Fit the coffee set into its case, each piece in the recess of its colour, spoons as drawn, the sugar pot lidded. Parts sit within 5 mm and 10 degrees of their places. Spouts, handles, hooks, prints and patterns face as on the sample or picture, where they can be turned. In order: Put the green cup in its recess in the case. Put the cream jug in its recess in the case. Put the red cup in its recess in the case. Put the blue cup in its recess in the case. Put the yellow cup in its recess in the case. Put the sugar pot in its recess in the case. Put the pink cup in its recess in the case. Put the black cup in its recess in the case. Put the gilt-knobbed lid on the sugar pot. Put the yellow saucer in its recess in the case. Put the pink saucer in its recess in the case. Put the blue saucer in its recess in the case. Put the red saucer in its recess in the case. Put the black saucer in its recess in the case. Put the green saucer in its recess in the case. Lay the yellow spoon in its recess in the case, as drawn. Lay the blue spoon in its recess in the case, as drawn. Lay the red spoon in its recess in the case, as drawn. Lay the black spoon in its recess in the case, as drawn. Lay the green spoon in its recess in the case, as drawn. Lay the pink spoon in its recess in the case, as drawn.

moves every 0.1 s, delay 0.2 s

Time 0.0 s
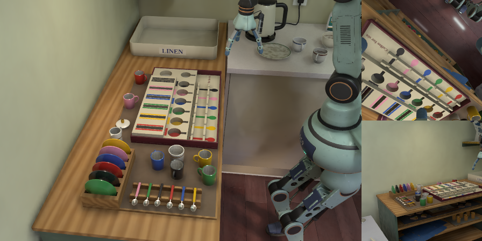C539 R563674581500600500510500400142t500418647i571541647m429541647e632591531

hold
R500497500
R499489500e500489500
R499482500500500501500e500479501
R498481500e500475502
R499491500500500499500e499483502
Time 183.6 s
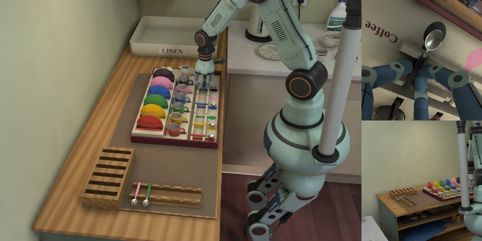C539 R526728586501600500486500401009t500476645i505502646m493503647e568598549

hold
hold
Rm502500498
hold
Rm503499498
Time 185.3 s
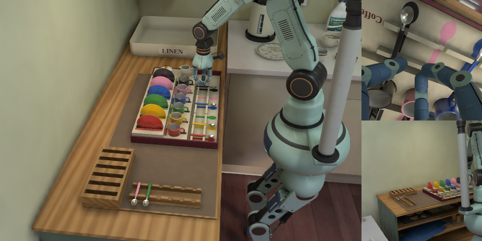C539 R521713571500600501472501404014t500470646i508504647m494503645e575591536

R479500443499516500500
R479501443499517500500
R478501443499517501500
R478501442499517501500
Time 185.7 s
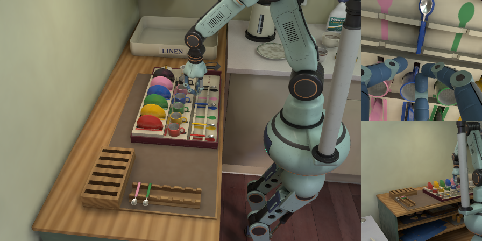C539 R512712547501600501449501414014t500470646i508504647m494503645e573590527

R478501442499517501500
R479501443499517500500
R478501442499517500500
R477500442499517501500
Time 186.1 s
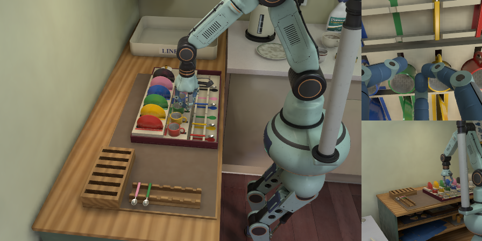C539 R503712522500600501429501430014t500470646i508504647m494503645e568592519

R478500443499516501500
R479501443499516500500
R479501443499517500500
R478501443499517501500
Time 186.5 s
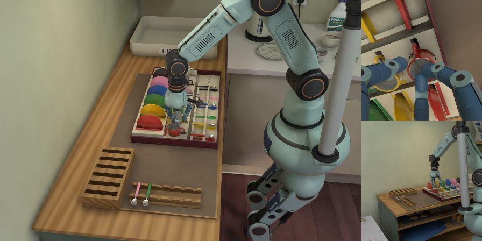C539 R493712497500600501414501450014t500470646i508504647m494503645e561597509

R478500443499517501500
R478500443499517501500
R478501442499517501500
R479501442499517500500
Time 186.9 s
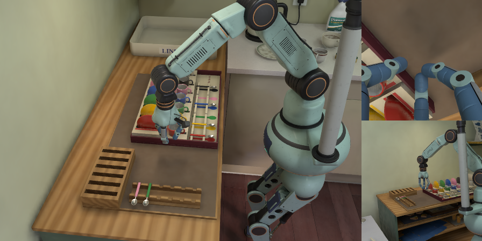C539 R484712472500600500404501473014t500470646i508504647m494503645e553606498

R479503443500516500500
R480509446500516501500
R483520455499514501500
R486529465499510501500
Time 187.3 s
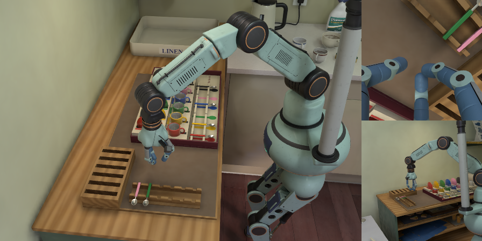C539 R475713447501600501400501498014t500470646i508504647m494503645e545620484

R491526480499506501500
R496517492
R499508498
hold
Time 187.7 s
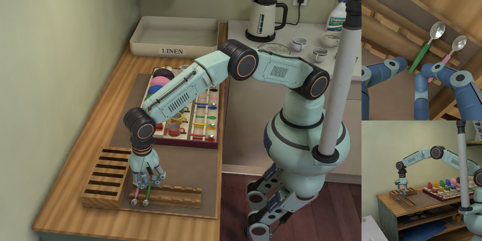C539 R470723434500600500401500512014t500470646i508504647m494503645e540633477

hold
R500500501
R500501501t500504500i496498500m502499501
R500505501
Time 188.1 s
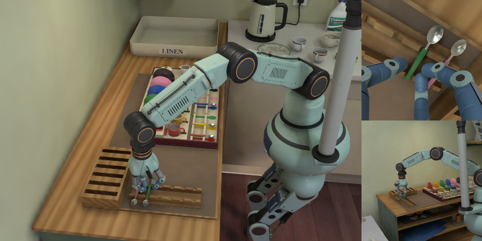C539 R470724433500600500401500511014t500470646i508504647m494503645e540633477

R500510500t500504501
R500511500t500504501
R500509500t500505500
Rt500506500
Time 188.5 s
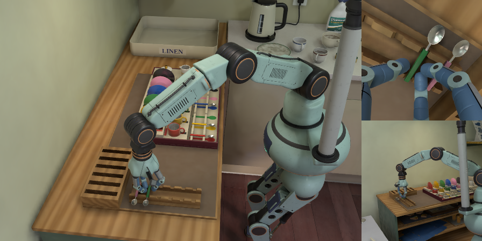C539 R470726434500600500401500511011t500474646i507503648m494502647e540634477

Rt500506500
Rt500506500
Rt500502499i493498497m505498498
Rt500505497i489495494m509496495
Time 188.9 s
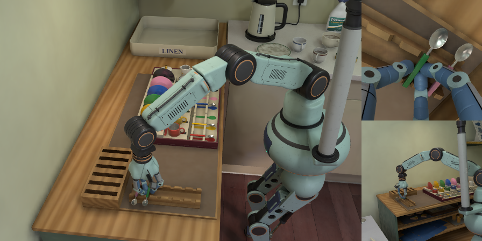C539 R470729434500600500401500511006t500481647i507503648m494502647e540634477

Rt500508495i485492491m513493492
R500498500i486493491
R500494500t500505498i489495494m510495495
R500487500
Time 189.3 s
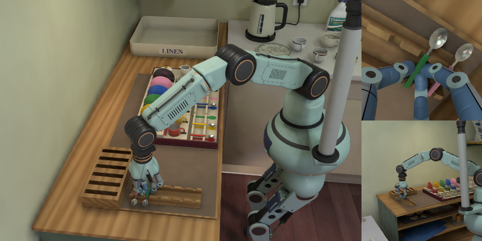C539 R470729434500600500401500511004t500482646i506502648m495502647e540634477

R501475501
R502465504500498500500m510496494
R507467514500494500500
R513476526500489499500
